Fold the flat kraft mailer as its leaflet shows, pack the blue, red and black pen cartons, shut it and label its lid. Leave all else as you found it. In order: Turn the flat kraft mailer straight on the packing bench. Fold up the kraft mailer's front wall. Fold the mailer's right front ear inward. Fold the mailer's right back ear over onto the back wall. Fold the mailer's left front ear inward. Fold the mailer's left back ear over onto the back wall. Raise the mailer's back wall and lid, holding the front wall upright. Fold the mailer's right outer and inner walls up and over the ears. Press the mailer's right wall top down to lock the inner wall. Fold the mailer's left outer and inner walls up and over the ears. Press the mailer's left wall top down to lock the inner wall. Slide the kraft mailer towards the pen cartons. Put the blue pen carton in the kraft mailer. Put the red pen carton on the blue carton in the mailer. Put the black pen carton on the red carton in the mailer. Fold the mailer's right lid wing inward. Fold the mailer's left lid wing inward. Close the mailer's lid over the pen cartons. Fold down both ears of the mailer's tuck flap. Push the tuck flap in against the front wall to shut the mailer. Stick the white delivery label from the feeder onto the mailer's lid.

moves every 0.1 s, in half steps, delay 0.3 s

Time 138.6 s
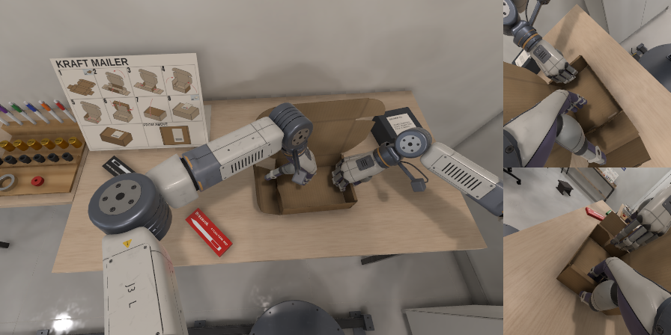C562 R570677327500600500401500485004t515539624i521558625m504558624r488561621l472558609e643621272 L522657325461592496409460492096t515511623i521396625m505397626r488400623l472400605e451596282

L472472499502500486500t500482501i500516501m499513500r500511500l500511505
L450450496503500474500t500484501i500515501m500512500r500511500l500512504
L434442496502498466500t500487500i500512500m500512500r500511500
L430450494503500462500t500494500i500506500m500512500r500511500l500504500e411498437
L430470496503500460500t500495500i500505500m500511500r500511500l500503500
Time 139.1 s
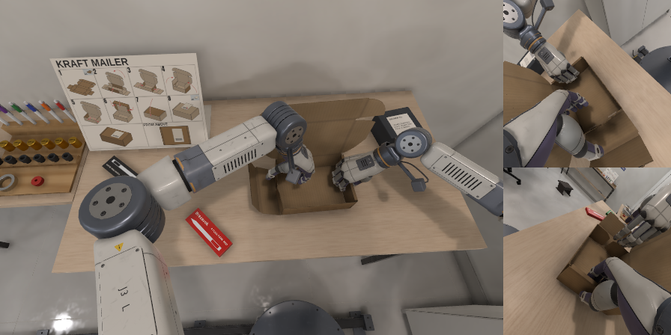C562 R570677327500600500401500485004t515539624i521558625m504558624r488561621l472558609e643621272 L519654325466594497406466492078t515498624i521407625m504403625r488403622l473409609e448596280

L432492494503500460500t500497500i500504500m500505500r500504500
L434510494503500462500t500498500i500501500m500499500r500504500
L436516494503500462500t500491500i500505500m500501500
L436518494503500462500t500499500i500501500m500501500
L440516495502500464500t500493500i500505500m500504500
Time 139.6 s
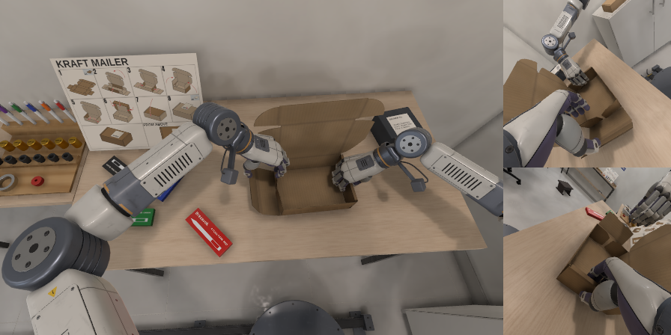C562 R570677327500600500401500485004t515539624i521558625m504558624r488561621l472558609e643621272 L503646323498600500400498491057t515489624i521417625m504417625r488416622l473416609e428597265

L462510497503500478500t500504500i500499500m500502500
Lt500503500i500499500m500501500
hold
hold
hold
